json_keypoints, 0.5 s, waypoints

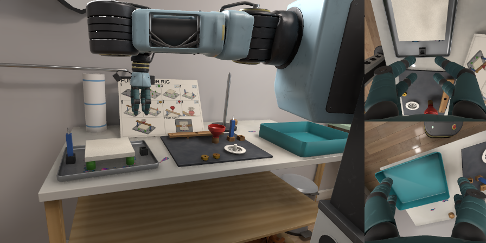R 441 -207 289, 0 0 -100, 0 100 0, 112, tips 19 -66 131, 19 66 131, -19 66 131, -19 -66 131. L 347 511 176, 0 1 -100, 94 33 0, 33, tips 18 24 131, 19 -25 131, -19 -24 131, -19 24 131. Base. Camera -390 389 338, 96 -4 -26, -3 -100 6
{"right": {"points": [441.3, -207.3, 409.1, 441.1, -273.3, 289.3, 441.1, -141.6, 289.0], "thumb": [18.6, -65.9, 131.2], "index": [18.6, 65.7, 131.2], "middle": [-18.6, 65.7, 131.2], "ring": [-18.6, -65.7, 131.2]}, "left": {"points": [346.8, 510.4, 296.2, 371.6, 520.1, 176.2, 321.9, 502.8, 176.1], "thumb": [18.4, 24.3, 131.0], "index": [18.6, -24.5, 131.5], "middle": [-18.6, -23.5, 130.8], "ring": [-18.6, 23.9, 130.8]}, "base": [0.0, 0.0, 0.000]}

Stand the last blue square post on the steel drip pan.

{"right": {"points": [441.7, -207.6, 408.9, 441.4, -273.4, 288.8, 441.4, -141.7, 288.9]}, "left": {"points": [434.2, 318.2, 292.9, 459.5, 326.2, 172.9, 409.0, 310.8, 172.9], "thumb": [18.4, 24.9, 131.0], "index": [18.6, -24.6, 131.4], "middle": [-18.6, -23.4, 130.7], "ring": [-18.6, 23.8, 130.8]}}
